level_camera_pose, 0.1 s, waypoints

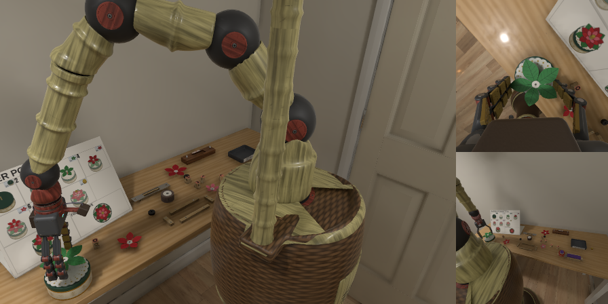R -422 708 664, 0 100 -1, -18 1 98, 98. Camera 1612, 2 47 88, 100 -4 0
R394677416500600499482501598098

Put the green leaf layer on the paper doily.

R394678416500600500483500598089
